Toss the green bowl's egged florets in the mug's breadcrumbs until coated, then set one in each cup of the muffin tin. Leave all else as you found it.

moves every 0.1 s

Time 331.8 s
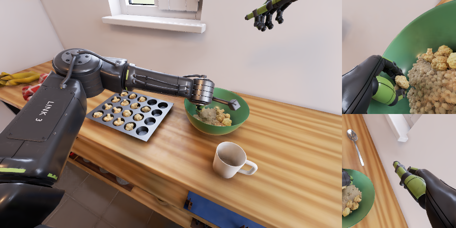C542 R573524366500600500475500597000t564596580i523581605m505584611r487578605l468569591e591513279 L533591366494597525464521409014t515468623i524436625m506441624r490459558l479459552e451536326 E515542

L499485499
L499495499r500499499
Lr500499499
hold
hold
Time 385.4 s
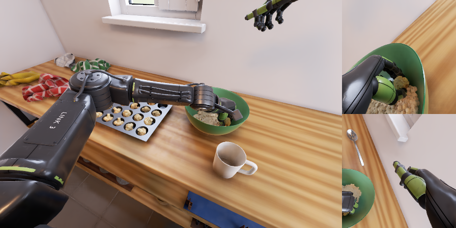C542 R573524366500600500475500597000t564596580i523581605m505584611r487578605l468569591e591513278 L558598352525597506427523435018t515469624i524436626m507436625r490460560l479460554e452548328 E515542

L499475499
L499476499
L499485499t501492498i500505498m499504498r499499499l500499499
hold
hold
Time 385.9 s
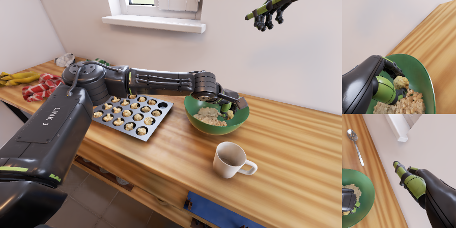C542 R573524366500600500475500597000t564596580i523581605m505584611r487578605l468569591e591513279 L558589352525597506427523435018t515469624i524437625m506436625r490458557l478459552e451543328 E515542

hold
hold
L497497500500499500500
L493493503i499505499m500502499r500499499
L483487507500500502500e488488498
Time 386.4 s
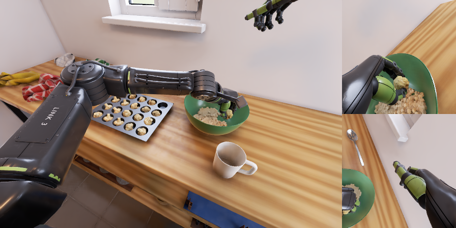C542 R573524366500600500475500597000t564596580i523581605m505584611r487578605l468569591e591513279 L557588352525597506428523435018t515469624i524436625m506437625r490458557l478458552e450543327 E515542

L474482511500500503500
L466478514499499503500
L460476516499499504500
L458476518499500505500
L458477518498500505500
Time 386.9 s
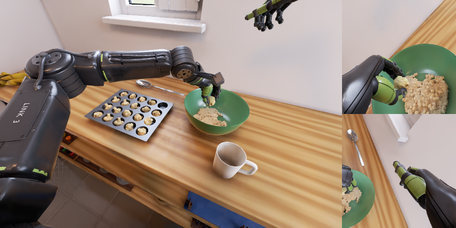C542 R573524366500600500475500597000t564596580i523581605m505584611r487578605l468569591e592513279 L538577361518598505427517434018t515469624i524436625m506436625r490457557l478458552e436536325 E515542

L458479518499500504500e474492492
L458484518499500504500
L457490518499500505500
L457497518499499505500
L459505517499499504500
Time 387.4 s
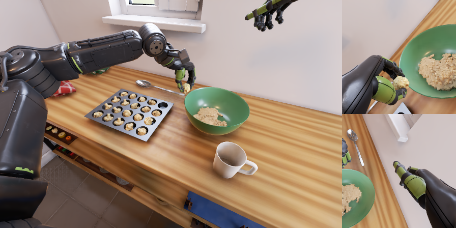C542 R573524366500600500475500597000t564596580i523581605m505584611r487578605l468569591e592513279 L514570371510599503426509434018t515469624i524436625m506436625r490457557l478458552e423535321 E515542

L462514516499500504500e483508495
L466524514499500505500e486510496
L470529513499500505500e490512498
L475531510499500504500
L481528507499500503500i498506499m501501500
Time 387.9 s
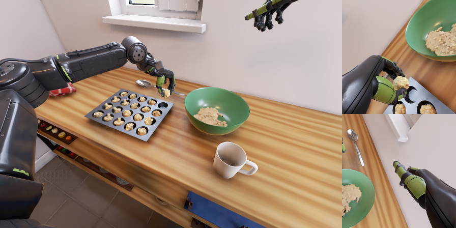C542 R573524366500600500475500597000t564596580i523581605m505584611r487578605l468569591e592513278 L496583379502600501425502433018t515469624i524436625m506436625r490457557l478458552e415541319 E515542

L489520504
L496512501
L499505499
L500500499
hold
hold
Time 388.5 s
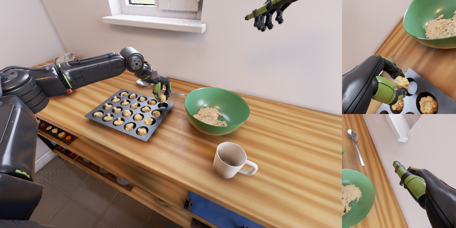C542 R573524366500600500475500597000t564596580i523581605m505584611r487578605l468569591e592513278 L493590381501600500425501433018t515469624i524436626m507436625r490457557l478458552e414544319 E515542

hold
hold
hold
L502498499
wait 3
L500507499
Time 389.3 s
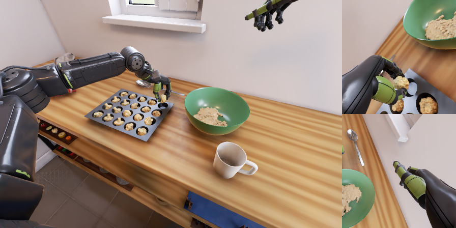C542 R573524366500600500475500597000t564596580i523581605m505584611r487578605l468569591e592513278 L493590381501600500425501433018t515469624i524436626m507436625r490457557l478458552e414544319 E515542

L499515499
L499517499
L500513499t502493499i499505499
L500507499t501498500i500502500m500501500
L500502499t500501500i500499500m500499500
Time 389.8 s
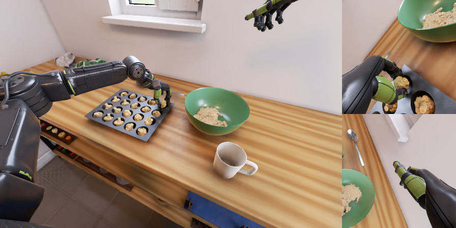C542 R573524366500600500475500597000t564596580i523581605m505584611r487578605l468569591e592513278 L493598381501600500425501433019t515470625i524436626m507436625r490457557l478458552e414547319 E515542

Lt500503500i500497500m500496500
Lt500505500i500494500m500494500
Lt500506500i500494500m500494500r500501502l500500502
Li500497499m500494500r500502506l501502505
Lt500505500r500502506l500501503
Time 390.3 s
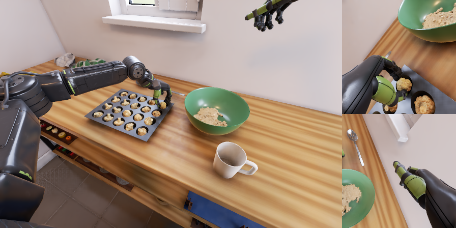C542 R573524366500600500475500597000t564596580i523581605m505584611r487578605l468569591e592513279 L493597381501600500426501433028t515473624i523431625m507430625r490459560l478460555e414547319 E515542

Lt500505500i500498500m499496501r500501503l501503504
Lt500505500m499497501r500500502l501501503
Lt500508500i500495500m499495501r500500502l501501503
Lt500509500
Lt500511500i501493500m500493500r500500502l500500502
Lt500505500r500500502
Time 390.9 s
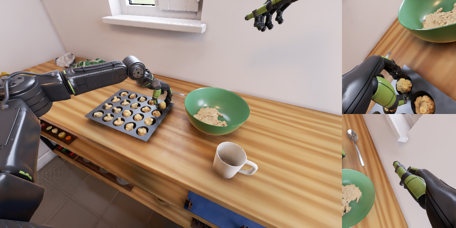C542 R573524366500600500475500597000t564596580i523581605m505584611r487578605l468569591e592513279 L493597381501600500426501433042t515482624i524426625m506425625r490460564l479461559e414547319 E515542

Li500499501m501495501
Lt500497500m501500500
L500498499t501491500i499503500m500504500r500500499l500499498
L500496499t501487499i499505499m500507499r500500497l501500497
L500494499t501488499m500507499l501500497
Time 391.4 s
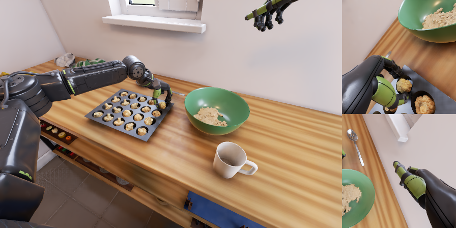C542 R573524366500600500475500597000t564596580i523581605m505584611r487578605l468569591e592513279 L493597381501600500426501433036t515477624i523427625m506425625r490459565l479461558e414547319 E515542

L501494499t500503500i501498500m500500501r500500501l500500501
Lt499508501m500498501l500500502
hold
L500498499r500500501
hold
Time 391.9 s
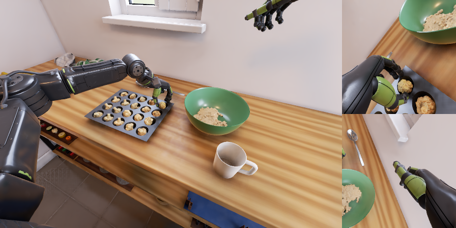C542 R573524366500600500475500597000t564596580i523581605m505584611r487578605l468569591e592513279 L493596381501600500425501433040t515481624i524426625m506426625r490460566l479461559e414547319 E515542

L500493499
L500488499t500495500i500505500m500505500e502491500
L499484496501498501500i500510500e500490499
L499482492501495503500t500495500i500507500m500505500e499489498
L498486486502491505500t500496500i500505500m500505500
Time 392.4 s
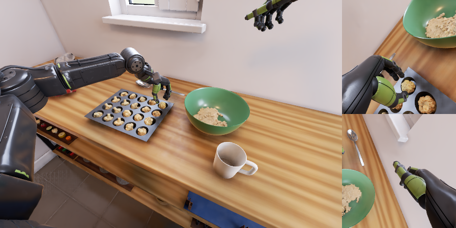C542 R573524366500600500475500597000t564596580i523581605m505584611r487578605l468569591e592513278 L492590379499600501428500431030t515476624i524433625m506430625r490460566l479461559e413543318 E515542

L497493481504488507500t500496500i500502500m500505500
L496498477504486508500t500496500
L496499476504485508500t501500500i499500500m500501500
L496500476504484508500t500496499i499503499m500503499r500500499
L496500476504484508500t500498500i500501500m500501500r500500501
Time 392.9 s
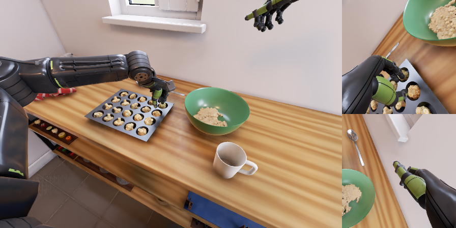C542 R573525366500600500475500597000t564596580i523581605m505584611r487578605l468569591e592513279 L489589368484598506450497414023t515473624i523435625m506435625r490460566l479461559e413537317 E515542

L496499476504485509500t500496499i500502500m500502499r500501500e512487503
L495500476504485509500t500493499i500502500m500503499r500500498l500500498e516487504
L496500477504485508500t500500501i500499500m500499500r500500501l500500501
L496500478504486508500t500502501r500500501l500500501
L497499483503489506500
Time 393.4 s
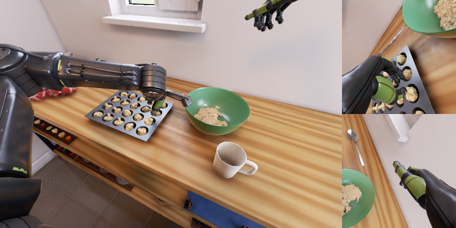C542 R573524366500600500475500597000t564596580i523581605m505584611r487578605l468569591e592513279 L486589357469595507474499403016t515468624i524437625m506437625r490460565l478461559e420531319 E515542

L498499489502493504500
L499499495501496502500
L500499498500499501500
hold
hold
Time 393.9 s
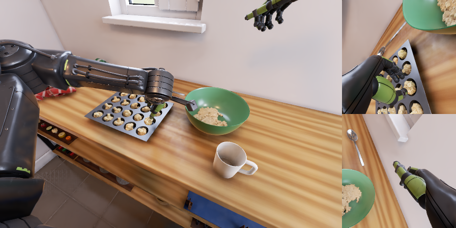C542 R573524366500600500475500597000t564596580i523581605m505584611r487578605l468569591e592513279 L485589353463593507483500401020t515471624i524435625m506436625r490460566l478461560e423530320 E515542

L497508499499504500500
L494516499499508500500
L493517500500508500500
L494513501
L495510500500502500500
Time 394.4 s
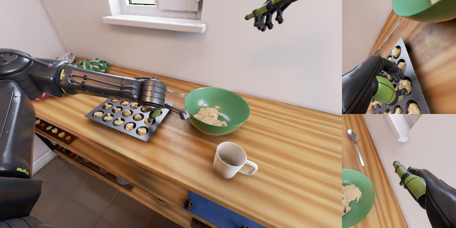C542 R573524366500600500475500597000t564596580i523581605m505584611r487578605l468569591e592513279 L483595354463593510474500403020t515471624i524435625m506436625r490460566l478461560e419534319 E515542

L497508499
L498504499
L499502499
Le501498500
Li501498501
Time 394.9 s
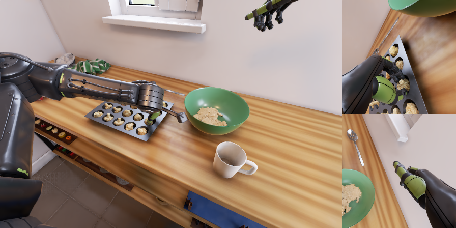C542 R573524366500600500475500597000t564596580i523581605m505584611r487578605l468569591e592513279 L482598354464593510473500404019t515471624i523437625m506436625r490460566l478461560e418535319 E515542

hold
Lt500494500i501502501m500504500
Lt500495500i500503501
Lt500495500i500498500
Lt500495500m500505500
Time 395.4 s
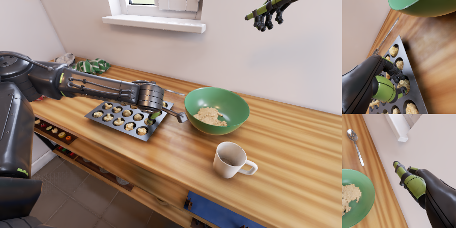C542 R573524366500600500475500597000t564596580i523581605m505584611r487578605l468569591e591513279 L482598354464593510473500404013t515466624i524439626m506437625r490460566l478461560e418534319 E515542

Lt500495500i500497500m501500500
Lt500495500m500499500
Lt500499499m500502499
Lt500495498i500501500m499505499r500500498l501500499
Lt500494497i500502499m500506498r500500497l501500497
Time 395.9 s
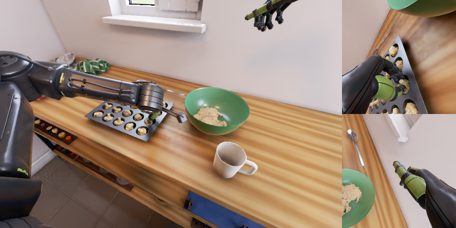C542 R573524366500600500475500597000t564596580i523581605m505584611r487578605l468569591e592513279 L482598354464593510473500404010t515463624i523438625m506437625r490460566l479461560e418534319 E515542

hold
L499500499499499499500r500500497
L499497499499499497500r500500497l500500497
L499495499498500494500t501494498i499503499
L499495499497500489500t501493498i499504499r500500497
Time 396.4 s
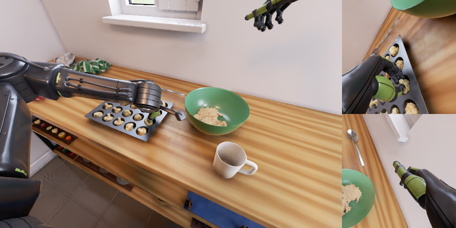C542 R573524366500600500475500597000t564596580i523581605m505584611r487578605l468569591e591513279 L482597354468594508473499404006t515461623i524438625m507441624r490460561l479461555e415535318 E515542

L499495499496500485500r500500497l501499498
L498496499496500484500l501499498
L497498499496500484500m499502499r500499498l500499498
L498500499495500483500r500499498l500499498
L498500499495500484500i499505499
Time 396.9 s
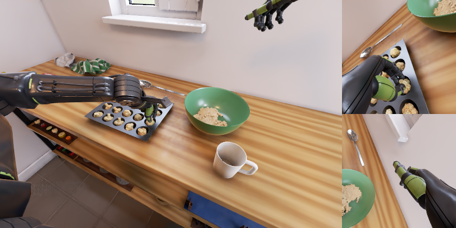C542 R573524366500600500475500597000t564596580i523581605m505584611r487578605l468569591e592513279 L482596354497600500473499404005t515459623i523438625m506441624r490460558l479460552e402541310 E515542

L498501499496499486500r499499499l500499499
L499501498497499489500r499499499
L500502498499500494500
Lt501496499i500503499
Lt500499500i500501500m500501500
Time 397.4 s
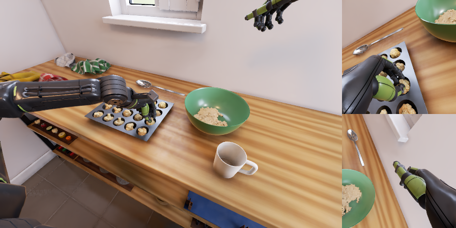C542 R573524366500600500475500597000t564596580i523581605m505584611r487578605l468569591e592513279 L482597354514599496473500404005t515460623i523438625m505440624r490459557l478459551e396545306 E515542

Lt500501500i500499500m500499500
L501502498t500503500i500497500m500497500
Lt500505500i500496500m500495500
hold
Li500499500
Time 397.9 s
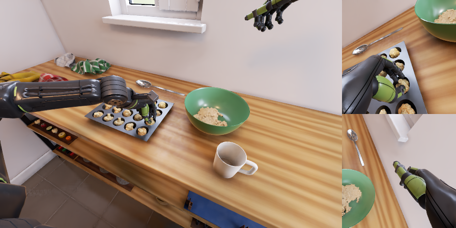C542 R573524366500600500475500597000t564596580i523581605m505584611r487578605l468569591e592513279 L482597354514599496473500404013t514463623i523434625m505437624r490459557l478459551e396545306 E515542

Li500502500
Lt501502501m500498501
L501499499
L501498499t501502500m500498501e502495501
L501495499
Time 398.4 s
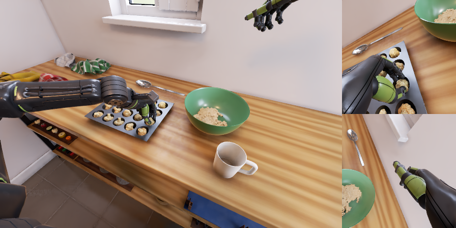C542 R573524366500600500475500597000t564596580i523581605m505584611r487578605l468569591e592513279 L482597354514599496473500404015t515465624i523436625m505435624r490459557l478459551e396544306 E515542

L500492499t500502500r500501501
L500485499t500504500m500501500r500500503l501502502
L501478499t500504501i500499500m501501500r500501504l501503503
L501475499t500504501r500499505l500502505
L501476500m501500501r500500505
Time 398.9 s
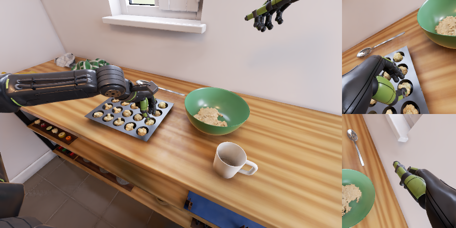C542 R573525366500600500475500597000t564596580i523581605m505584611r487578605l468569591e592513279 L482590353514599496473500404019t515469624i523435625m506435625r490460560l479461554e396541305 E515542

L500485499r500500504l500500503
Lt500501500r500501503
Lr500500502l501500502
hold
L501499499r500500501
Ll500500501
L500497498500501500500
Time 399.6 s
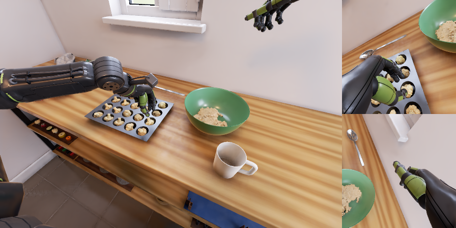C542 R573525366500600500475500597000t564596580i523581605m505584611r487578605l468569591e592513279 L482585353514599496473500404022t515472624i523435625m507435626r490460566l479461559e396540305 E515542

L500493497500502501500
L499486494501505502500t500512500i500488500m500488500
L499479490501508502500t500522500i500479500m500479500
L498472487502511503500m500480500
L497466484502513504500
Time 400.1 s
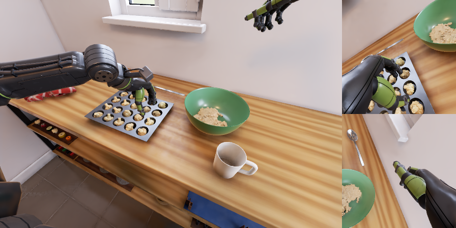C542 R573525366500600500475500597000t564596580i523581605m505584611r487578605l468569591e592513279 L481578350510599496464500407050t515485625i524420626m507420626r490460566l479461559e394538303 E515542

L497463483502514504500i500496500e496488492
L497462483502515504500e497487492
L498464483502514504500e499489495
L498470485502512503500e500491496
L498477489501509502500
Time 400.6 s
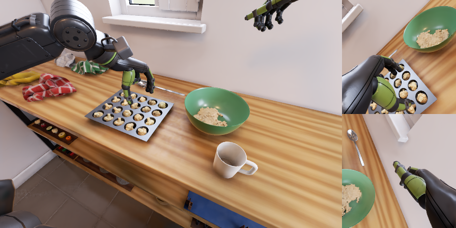C542 R573524366500600500475500597000t564596580i523581605m505584611r487578605l468569591e592513279 L479558341502600499439501421066t515494624i524413626m507413626r490460566l479461559e393532299 E515542

L499485493500506502500
L500491496
L500496498501501501500
hold
L501499498500500500500
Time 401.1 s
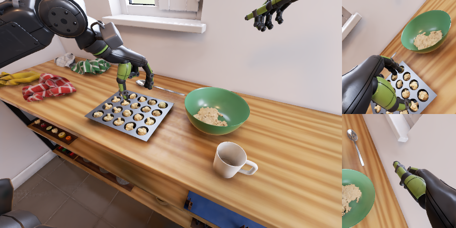C542 R573524366500600500475500597000t564596580i523581605m505584611r487578605l468569591e592513279 L478554339500600500435500424066t515494624i524413626m507413626r490460566l479461559e393530299 E515542

hold
Li500499500
Lt500504501i499494501m499497500r500501505l500500501
Lt500511500i499488500m499490500r499499525l501502514
Lt500516499i498487499m498484500r497474550l499490538
Lt501514498i498488498m498484500r498442550l494458547
Li499492498r499441531l492436530
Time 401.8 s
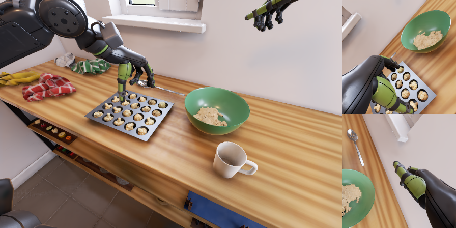C542 R573524366500600500475500597000t564596580i523581605m505584611r487578605l468569591e592513279 L478554339500600500435500424095t515509624i522399625m505398626r488439615l478453597e393530299 E515542

Lr500456507l494447508
Lr500481498l499473495
Lt500501500r500491498l500490495
Rt502498501i500500502 Ll500494497
Rt511481512i500505510m500502503r500501502 Lr500498500
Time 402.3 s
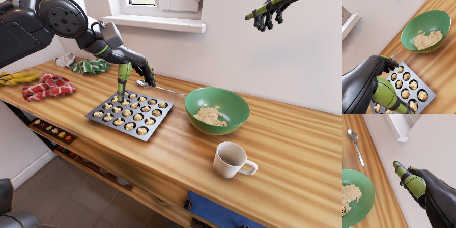C542 R573524366500600500475500597000t565596580i523581606m505584611r487578605l468569591e592513279 L478554339500600500435500424096t515512623i521394624m504394626r488394621l472398604e393530299 E515542

Rt508450532i499515518m499508509r500505507l501504506
Rt482421542i499526514m499514511r500517514l502516513
Rt447411533i498521508m499515510r500524514l503530512
Rt444436515i499508502m500514506r501522508l502533503
Rt466468501m500508503l503517499
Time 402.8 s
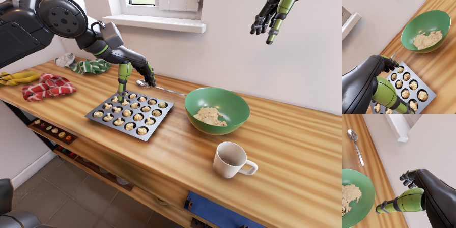C542 R573524366500600500475500597089t532501626i521608623m504602624r487603621l470598604e592513279 L478554339500600500435500424096t515512623i521394624m504394626r488393622l472395602e393530299 E515542

Rt489486497i500498501m500504501l502504499
Rt493494498r500501500l502499501
Rt494496499l501500500 B500498497
Rl500502499 B500490484
B499479467
